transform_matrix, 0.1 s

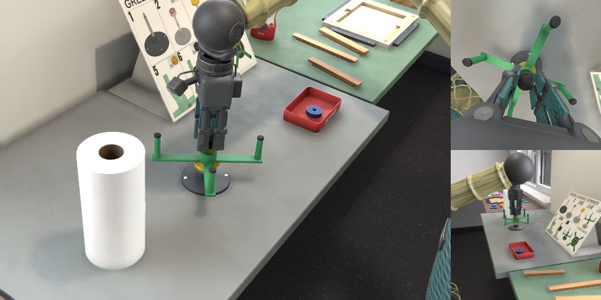R 651 -20 111, 0 0 -100, 58 -82 0, 28. Camera 299 802 779, 28 -74 -62, -90 -42 9
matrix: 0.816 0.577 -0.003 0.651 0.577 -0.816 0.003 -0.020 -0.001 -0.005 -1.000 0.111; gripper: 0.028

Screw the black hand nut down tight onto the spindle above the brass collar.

matrix: 0.987 0.161 -0.002 0.651 0.161 -0.987 0.005 -0.021 -0.001 -0.005 -1.000 0.110; gripper: 0.021
